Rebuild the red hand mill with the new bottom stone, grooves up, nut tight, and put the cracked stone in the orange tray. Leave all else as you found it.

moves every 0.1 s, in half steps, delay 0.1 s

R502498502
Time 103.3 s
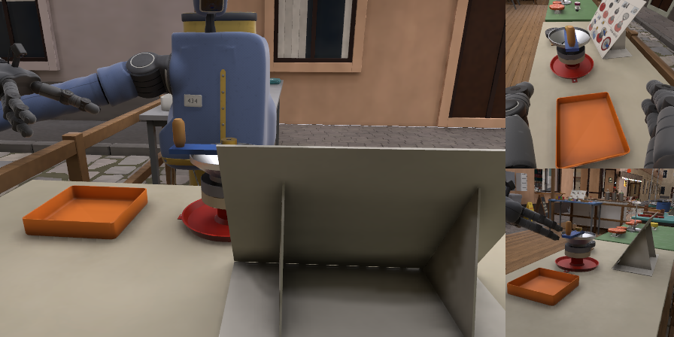C519 R399538452583547471467500406152t500408677i515590678m485590678e280559553

B499503499
B496512498
B492523496
B488533494
R507494504 B484542492
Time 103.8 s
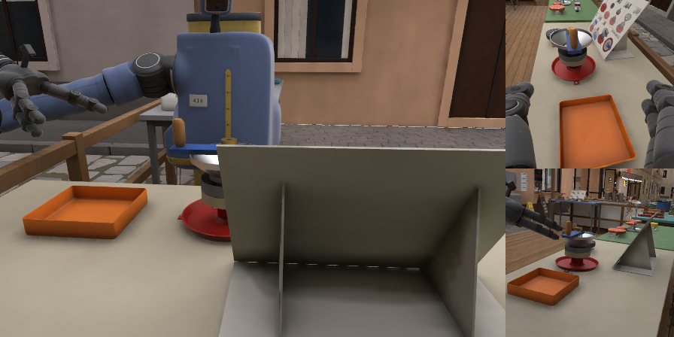C519 R405539454583547471466501406152t500408677i515590678m485590678e286559555

B482550491
B480555490
B479558489
B479560489
B479559490
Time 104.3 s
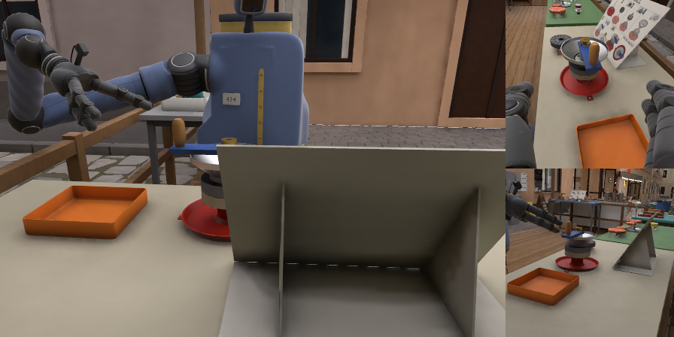C519 R433538465582547467462500407152t500408677i515590678m485590678e319559572

R502498500 B480554490
B482548491
B485541493
B489531495
B493520496
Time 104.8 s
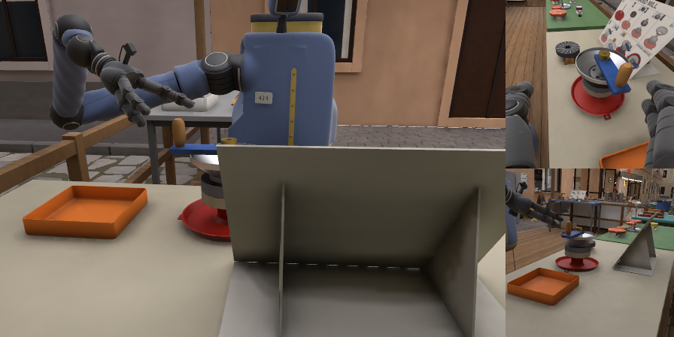C519 R454538472581548465460500409152t500408677i515590678m485590678e343559583

B497509498
hold
hold
hold
hold
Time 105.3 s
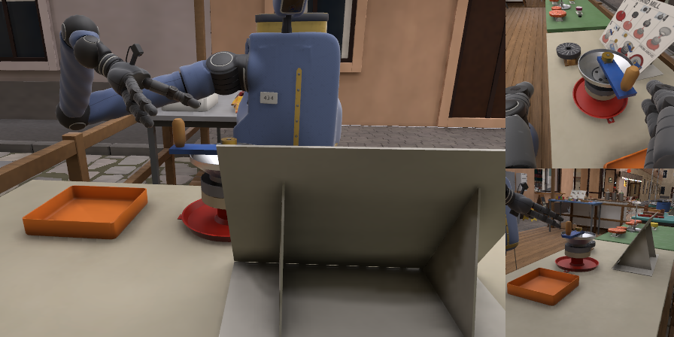C519 R455539472581547464459501409152t500408677i515590678m485590678e345559584

R504496502 E493498
E471490
E441481
E418473
E416472
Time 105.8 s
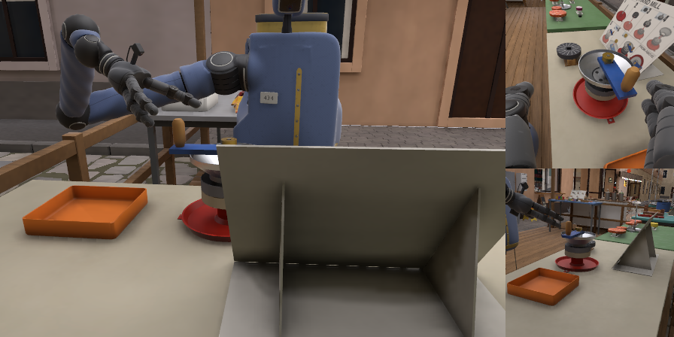C519 R455538472581547464459500409152t500408677i515590678m485590678e345559583

E436479
hold
hold
hold
hold
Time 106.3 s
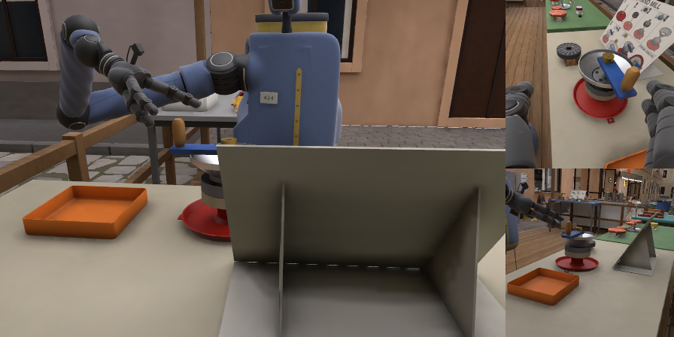C519 R455538472581547464459500409152t500408677i515590678m485590678e345559583

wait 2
Rt500501500i500499500m500499500
R504490501499498504500t500509500i500491500m500491500
R506482500497496511500t500512500i500488500m500488500
R513474494495494518500t500511499i500489499m500489499e514480443
R518468490495492525500t500508499i500490499m500490499e521468420
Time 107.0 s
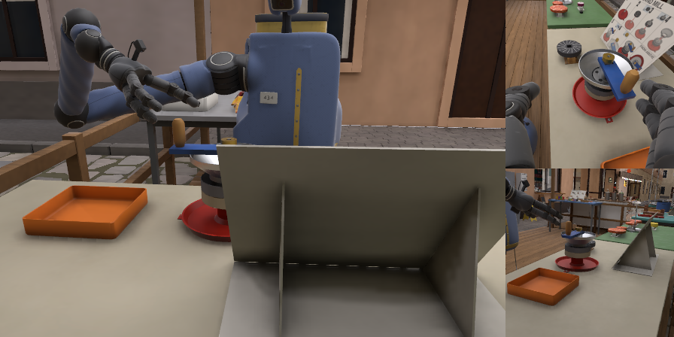C519 R456536472579551465461497408138t500419677i515579679m485579679e346557580

R523472486496490526500t500506500i500489500m500489500
R522476485495490525500t500506500i500488500m500488500e518444431
R524480484495490525500t500506500i500488500m500488500e512436452
R525484486496490522500t500507500i500488500m500488500e508422464
R525486486498490521500t500508500i500488500m500488500e506416473
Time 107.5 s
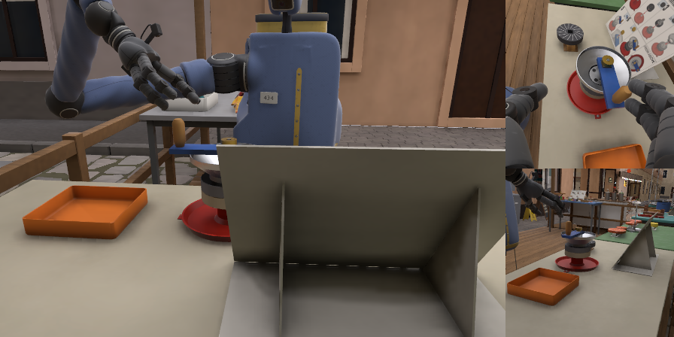C519 R461531467567568470474484405107t500430677i515560678m485560678e351539558

R524490484496490522500t500509500i500488500m500488500
R526490483496490520500t500509500i500488500m500488500e512418477
R528492483498490521500t500509500i500488500m500488500e510406484
R526490483496488522500t500510500i500488500m500488500e519408479
R529494480497486524500t500510500i500488500m500488500e527408473
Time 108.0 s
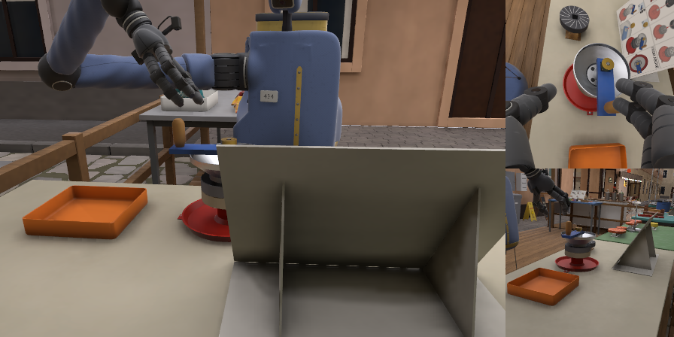C519 R468530462556579476488479403075t500444677i515542678m485542678e356516550

R531490478499486523500t500510500i500495500m500495500e533402471
R533496477500484525500t500512500i500495500m500495500e538404469
R535496477498482528500t500512500e550396465
R538498475499482530500t500507500i500499500m500499500e560392464
R540500475501480529500t500507499i500493499m500493499e570392463
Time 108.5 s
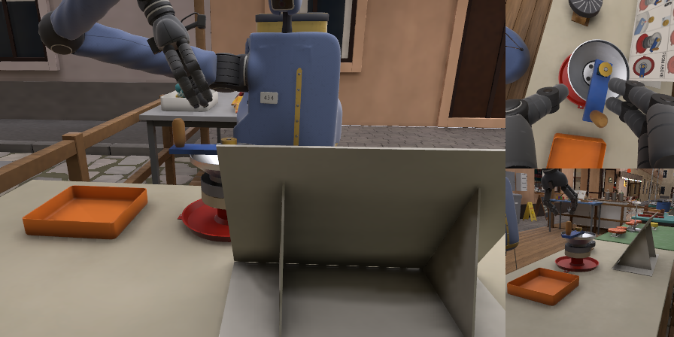C519 R476530455538591484510478403051t500461677i515534678m485534678e369487540

R540502473503480529500t500504500i500499500m500499500e580394462
R540502473503478529500t500508498i500494499m500494499e589396463
R540504473503478529500t500501500i500502500m500502500e597402463
R538506473505478528500e604410463
R536510474507478527500t500498501e609418466
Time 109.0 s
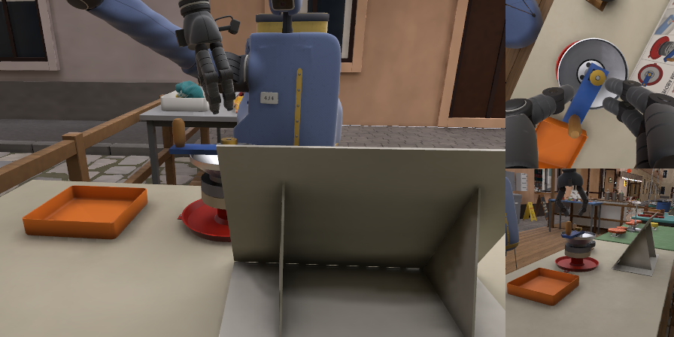C519 R485532447516599494535489407043t500466676i515532678m485532678e395458530

R533512479506480525500e605428473
R528512483504484520500e593440481
R516508491502490514500e562460491
R508504498502494508500e535478497
Re514492498
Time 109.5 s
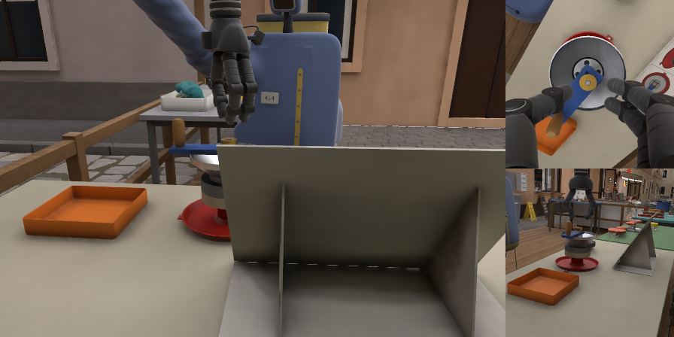C519 R490535443500600500548500413045t500465677i515533678m485533678e416443526

hold
R503498503498500501500
hold
hold
hold
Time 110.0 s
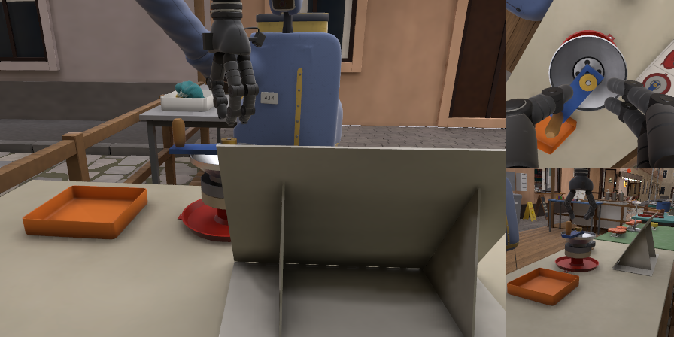C519 R490535443500600500549500413045t500465677i515533678m485533678e417443526

hold
R505496503
hold
R505496503
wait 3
R499510503e503496503
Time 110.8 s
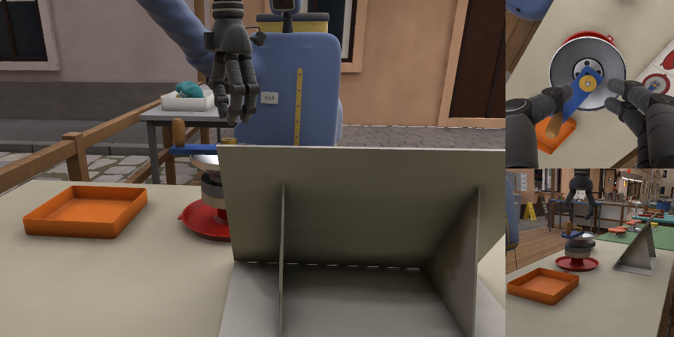C519 R490535443500600500549500413045t500465677i515533678m485533678e417443526

R497526503e505488509
R497544503e507484508
R499552503500500500500e503496501
R501542502e493514492
R500528500e491518490
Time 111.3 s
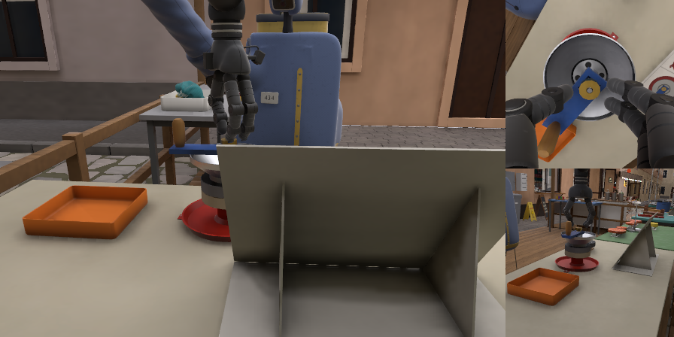C519 R489547443500600500549501413045t500465677i515533678m485533678e418441527

R501512502
hold
hold
hold
Rt500504500i500497500m500497500
R503498501500498500500t500512500i500489500m500489500
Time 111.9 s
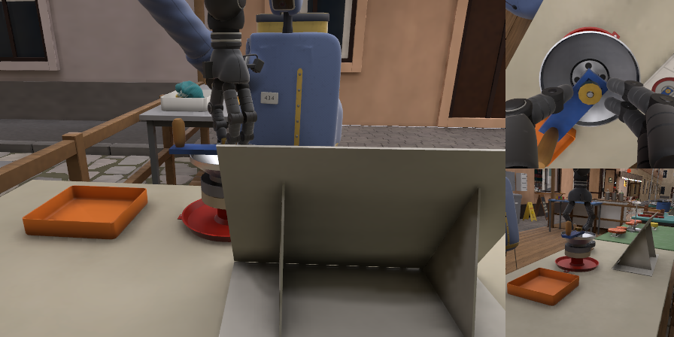C519 R489549444500600500549500413045t500465677i515533678m485533678e417442526

Rt500512500
R503496501500498500500t500512500i500489500m500489500
R503496501500496500500t500502499i500501500m500501500
R504498501500492500500t500510495i500496498m500495498
R504498501500474500500t500521490i500488494m500487494
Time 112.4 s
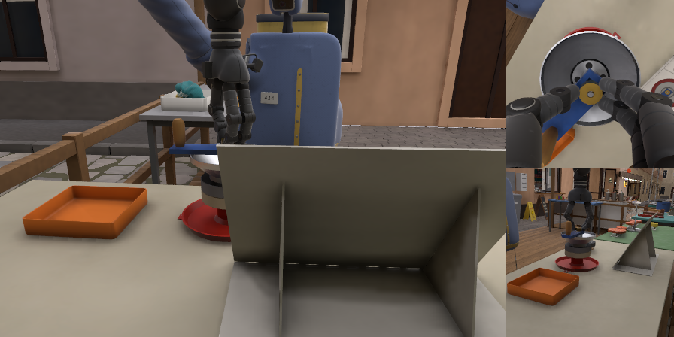C519 R489548444500600500551500414026t500475678i515522678m485523678e417442527

R502496499498452501500t500527488i500482493m500482493
R504494499498430501500i500485494e513482508
R504494501498412501500t500527488i500482494m500483494
R506494500498404501500e519476513
R506494500500402500500
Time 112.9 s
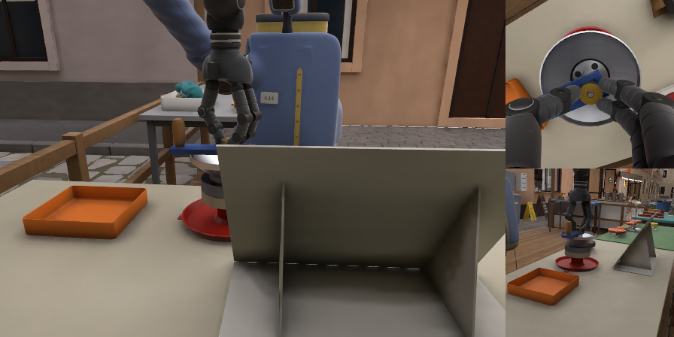C519 R489549444500600500591500458021t500476676i515521676m485520676e421436529

R507496502500400500500e523474512
R507494502498398501500
R507494502498398501500e524474516
R505496503498398501500
R506496505498398501500e526474515
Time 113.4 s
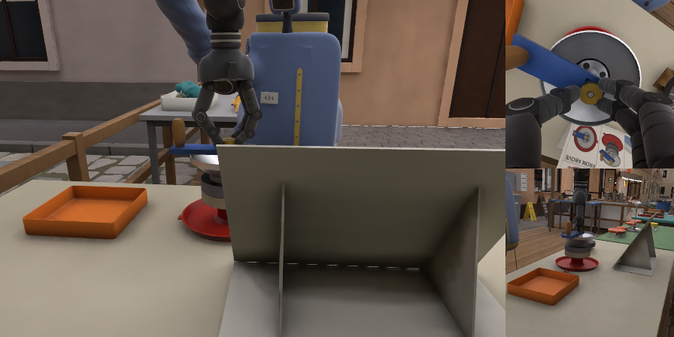C519 R489549443500600500591500541021t500476676i515520677m485520677e426430533

R506494505500398500500
R506496505500400500500e530474514
R506496505497400499500
R506494505498398501500e532476515
R506494505498398501500
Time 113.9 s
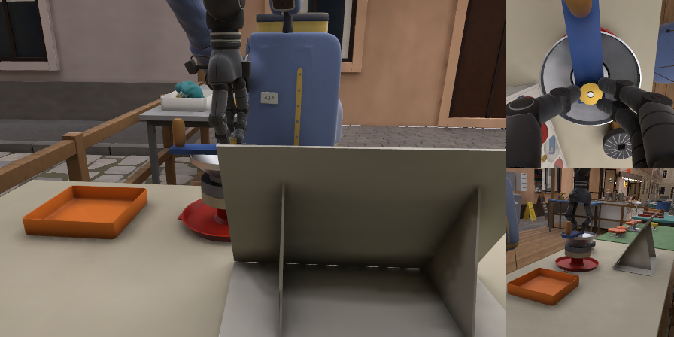C519 R489549443500600500519500598021t500476676i515520677m485520677e434423537

R506496505500398500500e538476515
R504496505500396500500
R504494505498396501500
R504496505497400499500
R504496505499406498500
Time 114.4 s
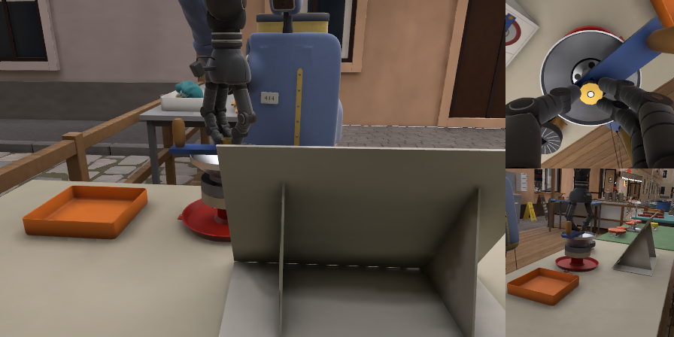C519 R489549443500600500422500563021t500477676i515521677m485520677e447415543

R501496504500408500500e513496500
R501496504498408501500e497504497
R501496504499408498500e492504496
R501496504500408500500e496504495
R503496501500408500500e496504495
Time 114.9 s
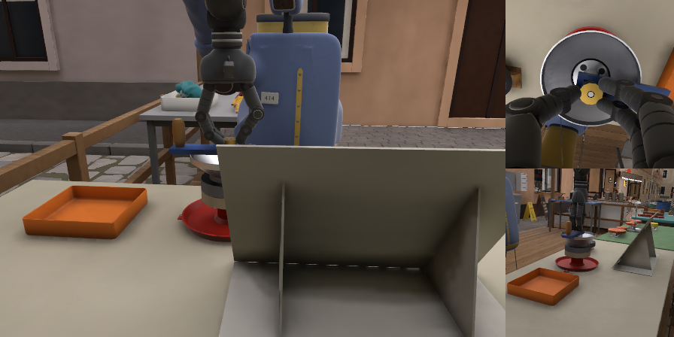C519 R489548443500600500402500480021t500477676i515521677m485520677e449414543

R503496501500408500500e496504495
R503496501500414500500e496504495
R503496501500444500500
hold
hold
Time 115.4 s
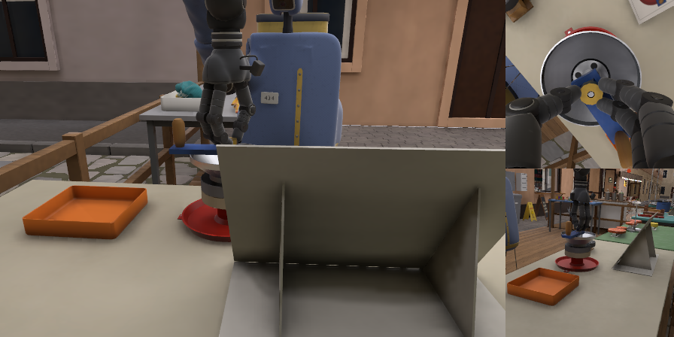C519 R489548444500600500437500423021t500477676i515521677m485520677e449413544

Rt500522491i500485494m500487495
Rt500516494i500489496m500491497
R503494501t500506498i500496499m500496499e485508492
R503494501500506500500t500499500i500501500m500501500e476514489
R503494501500524500500t500498500i500501500m500501500e456526480
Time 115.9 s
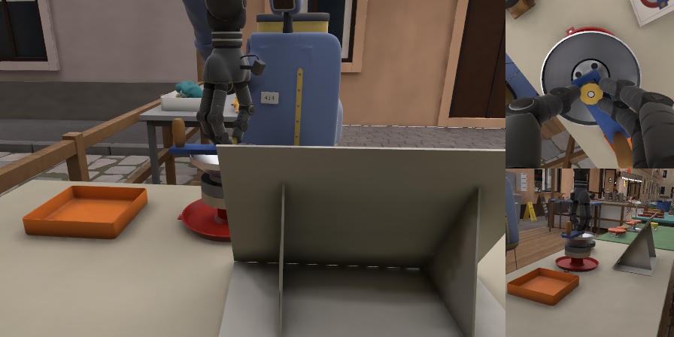C519 R489548444500600500436500423024t500475676i515522677m485522677e446415543

R503494501500546500500t500498500i500503500m500503500
R501496502502572499500t500498500
R503496503502592499500i500502500
R503498501500600500500
R502498499501600502500i500501500m500502500
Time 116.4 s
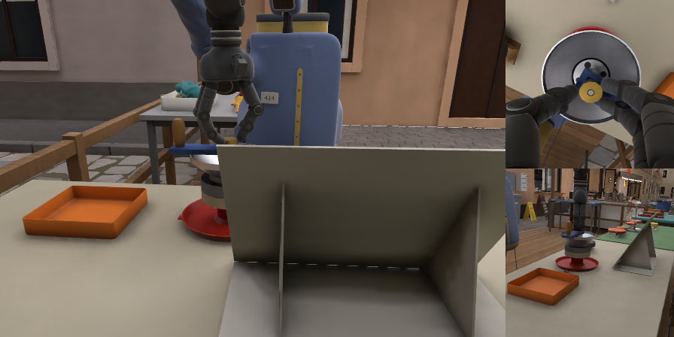C519 R489548444500600500401500484030t500472676i515525677m485524677e434422538

R503498501503600501500t500499500i500502500m500503500
R503498501502598499500t500499500
R501498502500598500500i500502500
R501498504501598502500t500499500i500502501m500501501e477528480
R503498503503596501500
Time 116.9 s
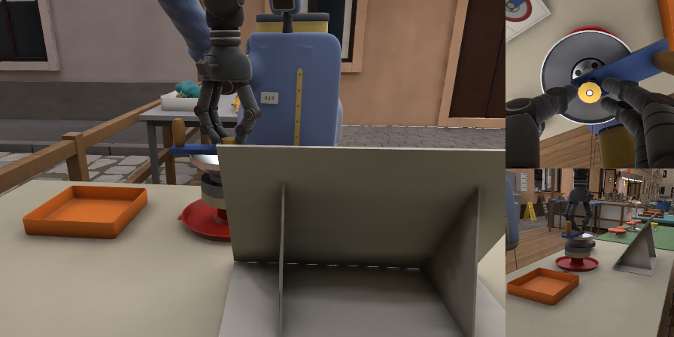C519 R489548443500600500424500564033t500471676i515527677m485527677e427429534

R505498503502596499500e479528481
R503498501500598500500
R503498501500598500500
R503498501502596499500e483530480
R503498501503596501500m500501500
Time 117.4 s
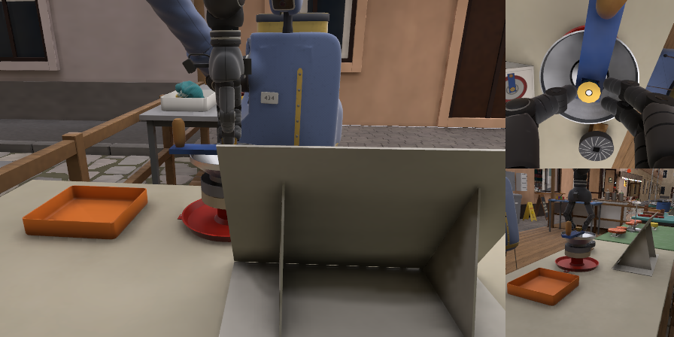C519 R489548444501600500507500600035t500470676i515528678m485528678e420436530

R503498501501598502500
R503498501500598500500e486526483
R501498502502596499500
R503496501502596499500
R503498501502598499500e491526484
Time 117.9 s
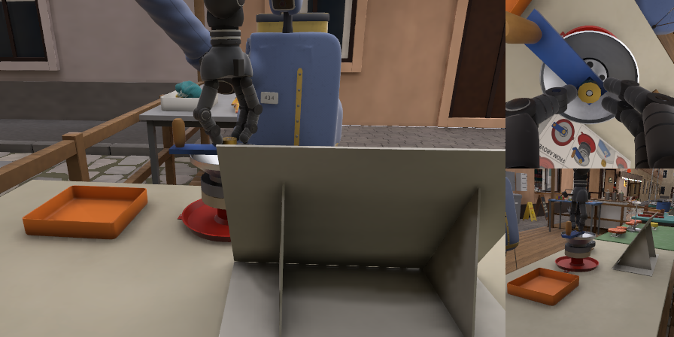C519 R489547443500600500589500545035t500471676i515528678m485529678e415445525

R503498501503596501500
R503498503501594502500
R503500501500592500500e489524485
R503498501500590500500
R501498502502588499500e499506496
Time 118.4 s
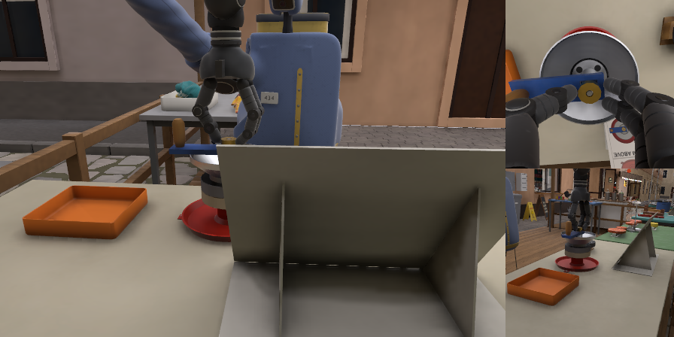C519 R489548443500600500594500466035t500471676i515528678m485529678e413449523

R503500501502588499500e505494503
R503498503500590500500
R503500503500590500500e493518490
R500500500500588500500e498508494
R503498501500586500500e501506496
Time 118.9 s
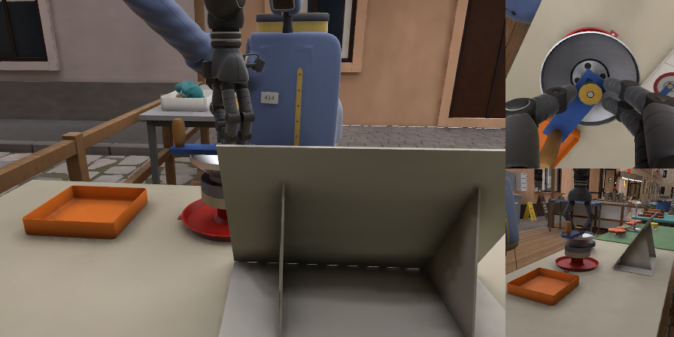C519 R489548443500600500527500404035t500471676i515528678m485529678e412450522

R505496503500560500500
R503498501
R501498502500504500500
hold
Rt500501500i500498500m500498500
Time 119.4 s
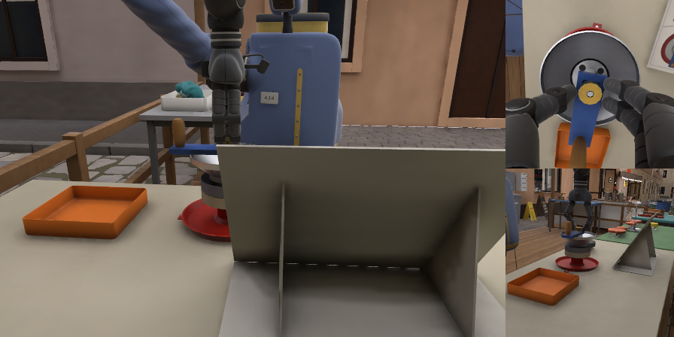C519 R489548444500600500500500400035t500471676i515528678m485529678e412451521

R503496501500498500500t500509500i500490500m500490500e504494501
R503496501500496500500t500502500i500498500m500498500e508486506
R503496501500494500500t500506498i500495498m500495498e509484508
R503498501500494500500t500511496i500494497m500494497e508486506
R503498501500480500500t500514495i500491497m500491497e502500499
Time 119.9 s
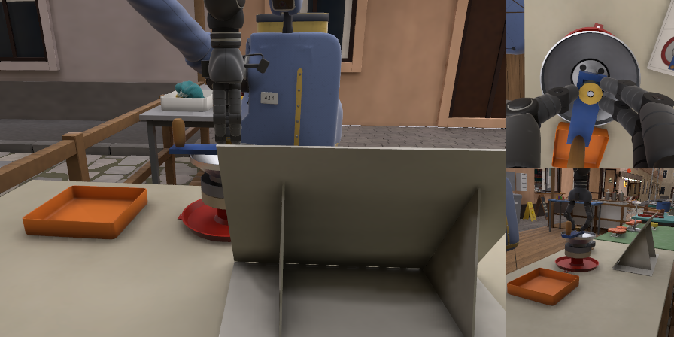C519 R489548444500600500504500400026t500474676i515523677m485523677e413448523

R503496501498460501500t500512496m500493498
R502496499498436501500t500513496i500491498m500491498
R504496501500414500500
R504496501500404500500m500492498e513482507
R504496501498402501500t500514495
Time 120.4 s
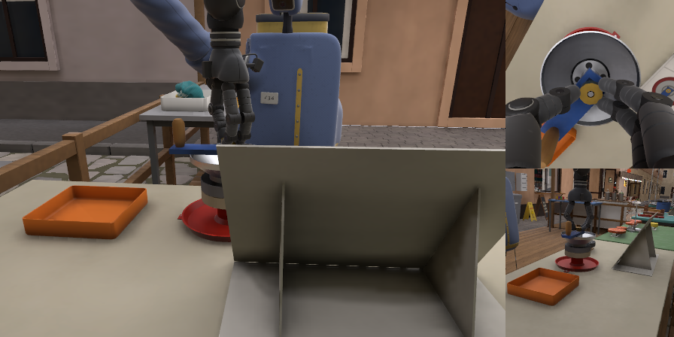C519 R489548444500600500564500423023t500475676i515521677m485521677e415445525

R504496501498404501500e514478510
R504498501498404501500
R505498503498402501500e516478512
R505496503500402500500
R505496503500402500500e518478511
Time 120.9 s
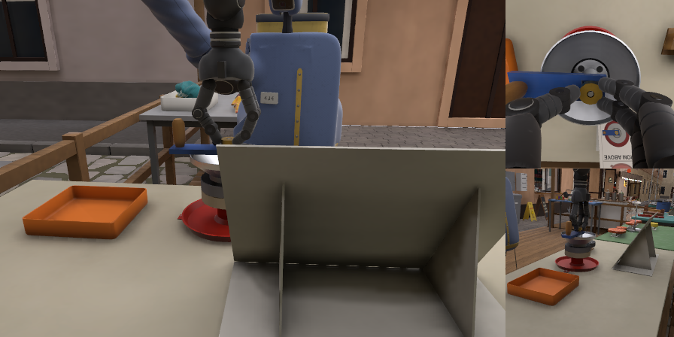C519 R489548443500600500600500505023t500475676i515521677m485521677e420438529

R505498503498402501500
R506498505498402501500e518476511
R506496505500404500500
R506498505500404500500e521478512
R506498505498402501500
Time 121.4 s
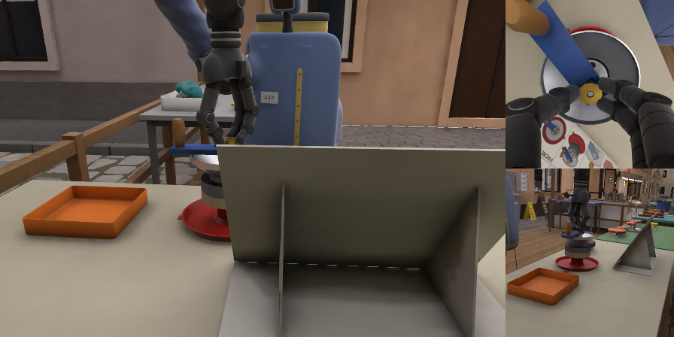C519 R489548443500600500563500577023t500475676i515521677m485521677e424432532

R504496505498398501500e526476515
R504496505500398500500
R504498505500398500500e530474514
R504498505499398498500
R504496505498398501500
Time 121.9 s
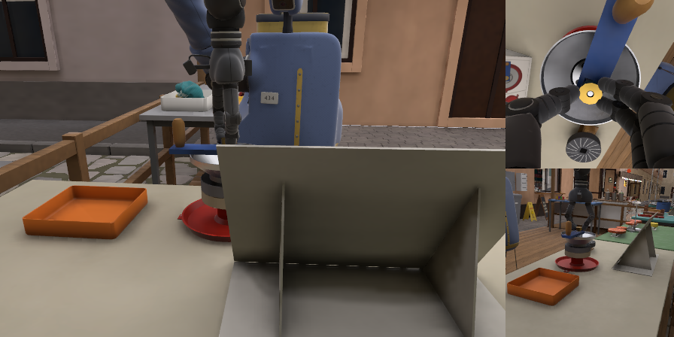C519 R489548443500600500472500596023t500475676i515521677m485521677e432424536

R504498505498398501500e536476516
R504498505500398500500
R503496503500398500500
R501496504497398499500e536478514
R501498504497400499500
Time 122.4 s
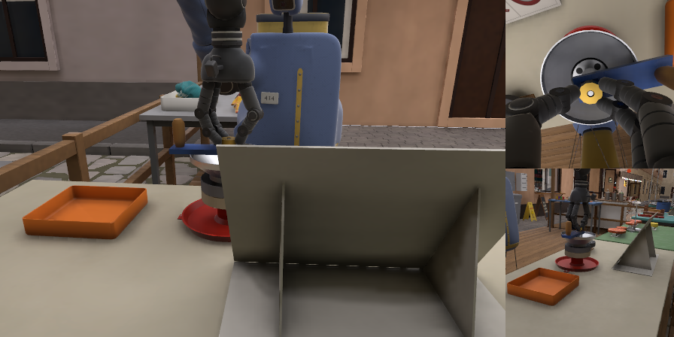C519 R489548443500600500405500531023t500475676i515521677m485521677e442417541

R501498504498404501500e527488506
R503498501500406500500e510498499
R503498501500408500500e498504494
R501496502500408500500e496504495
R503496501500426500500e498504494
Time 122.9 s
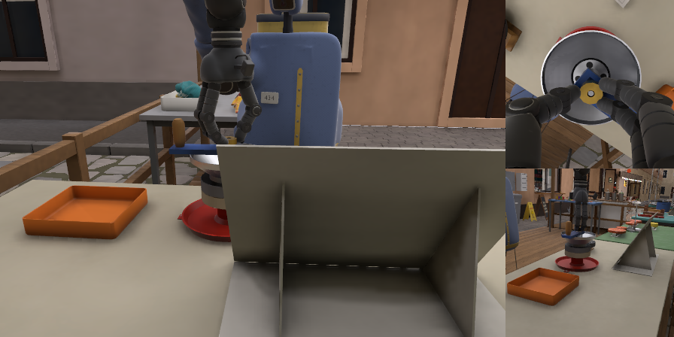C519 R489548444500600500418500443023t500476676i515522678m485521677e449413544

R503498501500462500500
hold
Rt500511496i500493498m500494498
Rt500509497i500495498m500496498
Rt500505498i500497499m500498499
R503496501500502500500t500501500i500499500m500499500e484510490
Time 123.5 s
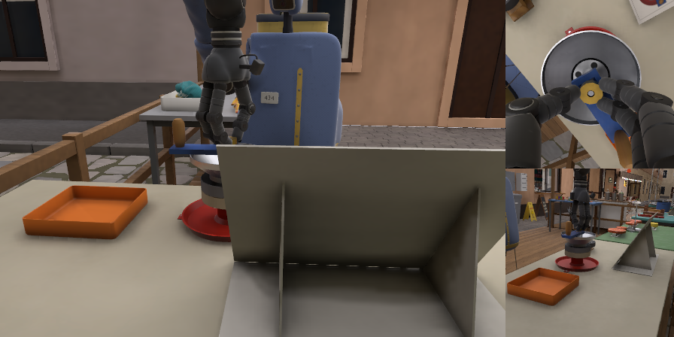C519 R489548444500600500435500424023t500476676i515522677m485521677e449413544

R502494499500514500500t500499500i500501500m500501500e465520484
R502494499500536500500t500498500i500502500m500502500e451532478
R503496501500558500500t500497500i500504500m500503500
R503496501500582500500m500503500
R503496503502596499500
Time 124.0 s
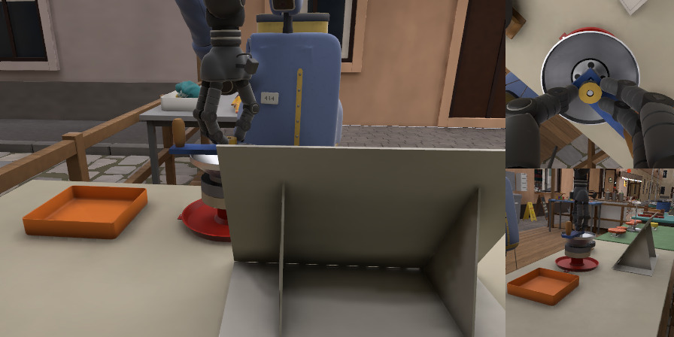C519 R489547443500600500418500443029t500472676i515524678m485524677e440418541

R503498501502600499500i500502500m500503500
R503498501501602502500t500499500i500502500
R503498501501602502500e474528477
R503498501502600499500
R503498503502598499500
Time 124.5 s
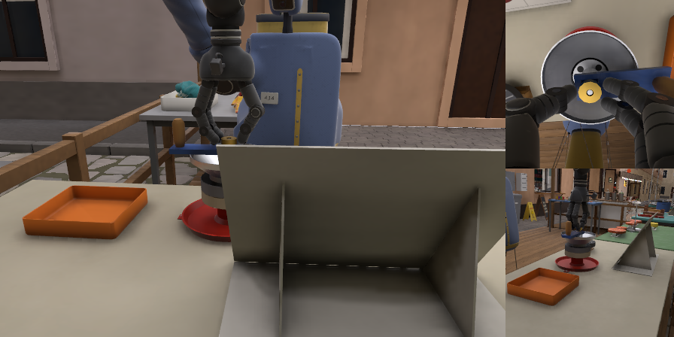C519 R489547443500600500410500544035t500470677i515528678m485528678e428428535

R503500503501598502500e479530479
R504498501501598502500
R504496501502596499500e481528481
R503498501502596499500
R501498502500596500500
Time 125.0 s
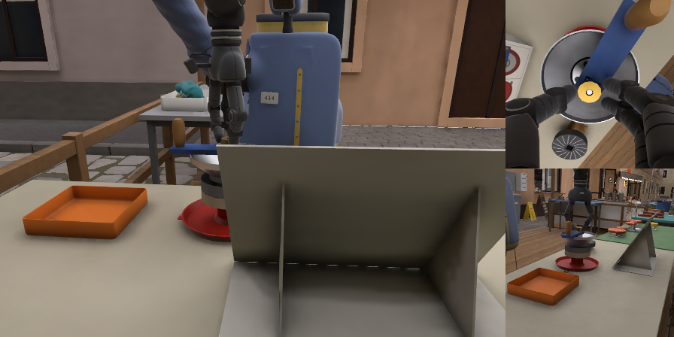C519 R489547444500600500483500599035t500470677i515528678m485528678e421435530

R501498502500596500500e484528482
R503498501503596501500
R504498501503596501500
R504498501500596500500e486526483
R501498502500596500500
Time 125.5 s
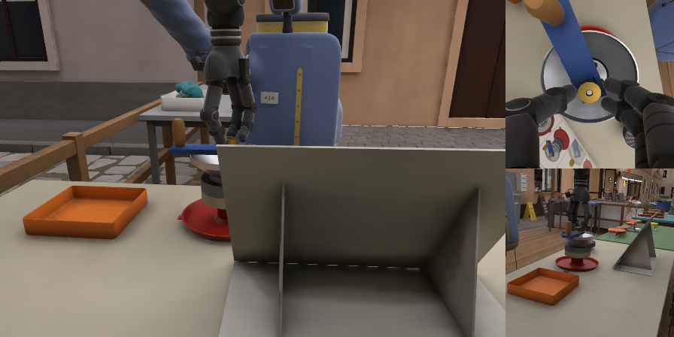C519 R489547443500600500569500573035t500470677i515528678m485528678e417442526

R501496504502598499500
R503498503502598499500e491526484
R503500501500596500500
R503500501501596502500e491524486
R503498501502592499500
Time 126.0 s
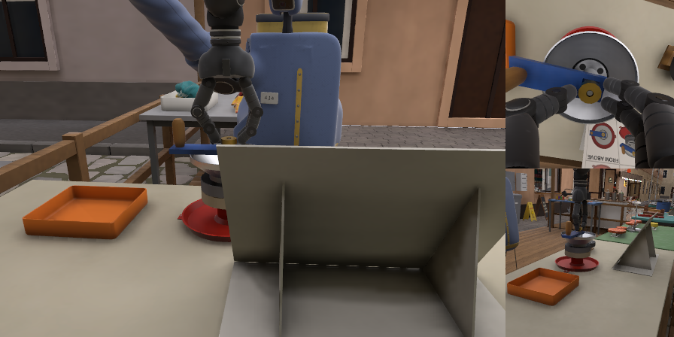C519 R489547444500600499600500497035t500470677i515528678m485528678e413447524

R503498501502588499500e495514491
R503500501502588499500e505492503
R503498501500590500500
R503498503500594500500e495516491
R501500502502592499500
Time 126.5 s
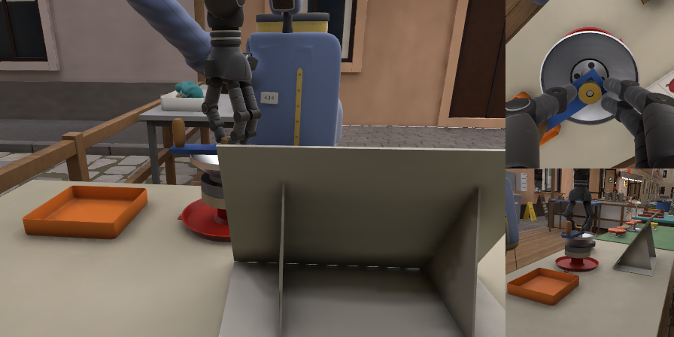C519 R489548444500600500554500416035t500470677i515528678m485528678e412450522

R503498501500586500500e498508494
R503498501500566500500
R503496503500530500500
hold
R503498501500500500500
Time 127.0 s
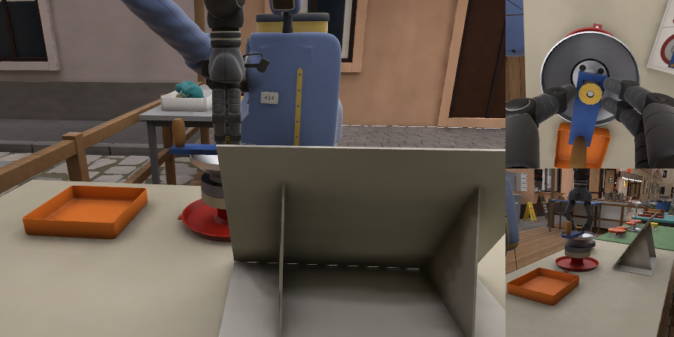C519 R489548444500600500500500400035t500470677i515528678m485528678e412452522

hold
hold
R503496501500498500500t500508500i500492500m500493500e508488504
R503496501500496500500t500501500i500499500m500500501e511480509
R503496503498494501500t500506498i500496499m500496499e511482507
R503498501500492500500t500510496i500494498m500494498e508490504
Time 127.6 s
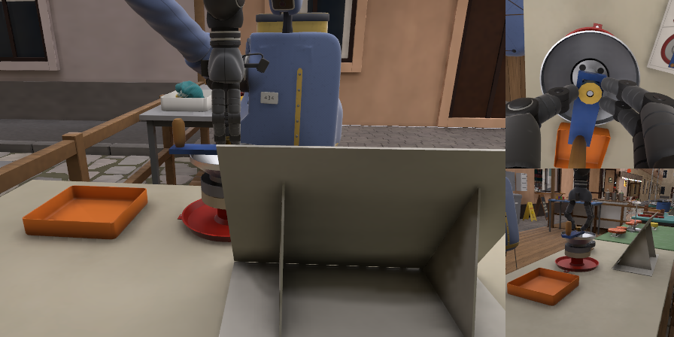C519 R489548443500600500502500400028t500473677i515524678m485525678e413449523

R503498501500474500500t500515495i500489497m500489497e501502497
R502498499498452501500
R502496499498430501500t500513496
R503496501500412500500e511484507
R503496501500404500500
